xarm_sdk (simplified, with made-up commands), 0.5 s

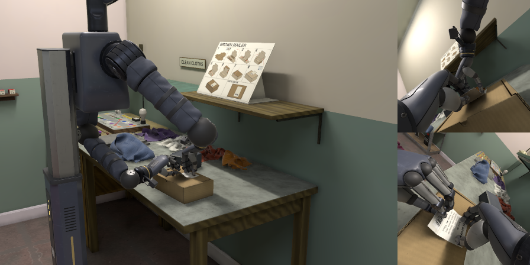R 400 -41 85, 1 -1 -100, -11 99 -1, 36, tips 15 21 125, 21 71 126, 4 72 125, -12 73 122, -27 75 109. L 327 -57 106, 82 22 -53, -51 -13 -85, 3, tips 14 -38 124, 20 -56 125, 4 -58 125, -12 -55 121, -28 -54 109. Base. Camera -382 -1458 651, 49 84 -24, 86 -50 0
right.set_servo_cartesian([400.3, -41.4, 85.0, -179.5, 0.5, -173.9])
right.set_gripper_position(316)
right.move_thumb(14.8, 20.7, 124.7)
right.move_index(21.1, 71.4, 125.6)
right.move_middle(4.0, 71.5, 125.2)
right.move_ring(-12.2, 73.0, 121.6)
right.move_little(-27.0, 75.0, 109.0)
left.set_servo_cartesian([326.5, -57.1, 105.6, -122.0, 0.1, -75.4])
left.set_gripper_position(30)
left.move_thumb(14.2, -38.4, 123.8)
left.move_index(20.4, -55.7, 125.3)
left.move_middle(4.3, -57.9, 125.2)
left.move_ring(-12.0, -54.9, 121.0)
left.move_little(-27.6, -54.1, 109.5)
base.move(0.0, 0.0, 0.0)

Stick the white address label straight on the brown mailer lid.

right.set_servo_cartesian([399.9, -43.1, 79.2, -178.8, 0.3, -173.9])
right.set_gripper_position(360)
right.move_thumb(14.9, 20.6, 124.9)
right.move_index(21.1, 75.5, 126.4)
right.move_middle(4.0, 76.6, 127.2)
right.move_ring(-12.2, 72.9, 121.6)
right.move_little(-27.0, 74.9, 109.0)
left.set_servo_cartesian([328.5, -56.7, 108.1, -122.0, 0.2, -75.4])
left.set_gripper_position(397)
left.move_thumb(15.9, -11.8, 122.9)
left.move_index(20.4, -71.7, 125.3)
left.move_middle(4.3, -71.9, 125.2)
left.move_ring(-12.0, -72.0, 122.0)
left.move_little(-27.4, -74.9, 108.8)
